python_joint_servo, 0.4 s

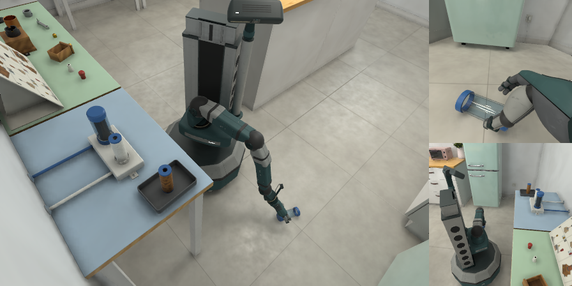R joints -72 86 76 -30 48, 230 625 74, -32 44 -84, 81 58 -1, 70, tips 15 4 125, 21 89 126, 4 90 125. Torso joints 101. Base. Camera 1016 343 1566, -60 -15 -78, -32 95 6
arm.servo_j([-1.251, 1.506, 1.333, -0.531, 0.830])
arm.gripper.move(0.070)
arm.move_thumb(0.015, 0.004, 0.125)
arm.move_index(0.021, 0.089, 0.126)
arm.move_middle(0.004, 0.090, 0.125)
torso.move(0.101)
base.move(0.000, 0.000, 0.000)

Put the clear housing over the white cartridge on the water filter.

arm.servo_j([-1.267, 1.629, 1.179, -0.507, 0.831])
arm.gripper.move(0.072)
arm.move_thumb(0.015, 0.003, 0.125)
arm.move_index(0.021, 0.090, 0.126)
